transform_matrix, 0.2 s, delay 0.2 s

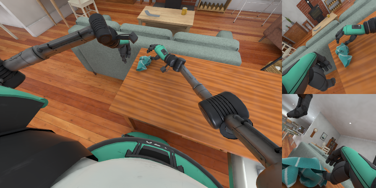R 674 117 836, 37 68 -64, 42 49 76, 24, tips 15 27 125, 21 66 126, 4 67 126, -12 67 122, -28 70 109. L 507 216 922, 0 -1 -100, -100 0 0, 28, tips 15 -25 125, 21 -68 126, 4 -68 125, -13 -69 121, -28 -71 109. Base. Head 15 54. Camera 123 19 1276, 46 15 -87, 26 -97 -3
right matrix: -0.827 0.424 0.368 0.674 0.551 0.487 0.678 0.117 0.108 0.764 -0.636 0.836; gripper: 0.024; thumb: 0.015 0.027 0.125; index: 0.021 0.066 0.126; middle: 0.004 0.067 0.126; ring: -0.012 0.067 0.122; little: -0.028 0.070 0.109
left matrix: 0.003 -1.000 -0.005 0.507 -1.000 -0.002 -0.011 0.216 0.011 0.005 -1.000 0.922; gripper: 0.028; thumb: 0.015 -0.025 0.125; index: 0.021 -0.068 0.126; middle: 0.004 -0.068 0.125; ring: -0.013 -0.069 0.121; little: -0.028 -0.071 0.109
base: 0.000 0.000 0.000
head: 0.263 0.942

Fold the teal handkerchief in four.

right matrix: -0.827 0.424 0.369 0.672 0.552 0.486 0.678 0.116 0.108 0.764 -0.636 0.834; gripper: 0.009; thumb: 0.015 0.035 0.125; index: 0.021 0.057 0.126; middle: 0.004 0.057 0.126; ring: -0.012 0.058 0.122; little: -0.028 0.062 0.109
left matrix: 0.003 -1.000 -0.005 0.507 -1.000 -0.002 -0.010 0.215 0.010 0.005 -1.000 0.922
